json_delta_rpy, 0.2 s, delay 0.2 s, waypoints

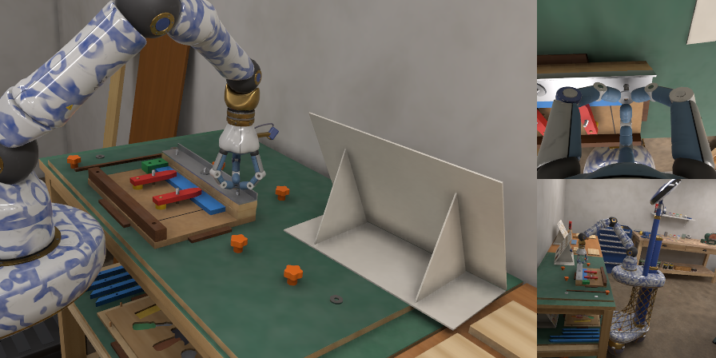R 529 -11 89, -2 -2 -100, -53 -85 3, 17, tips 0 -17 132, 14 8 133, -15 8 133. Base. Camera -133 -915 593, 59 71 -39, 79 -61 8

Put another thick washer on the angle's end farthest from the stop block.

{"arm": {"position": {"x": 4.6, "y": -0.6, "z": -6.5}, "rotation": {"roll": 0.2, "pitch": 0.7, "yaw": 0.0}, "grip": 0.02, "thumb": {"thumb_x": 0.0, "thumb_y": 3.3, "thumb_z": -1.7}, "index": {"index_x": -7.5, "index_y": -2.2, "index_z": -4.0}, "middle": {"middle_x": 8.0, "middle_y": -4.0, "middle_z": -6.0}}, "base": {"forward": 0.0, "left": 0.3, "turn_left": 0.0}}
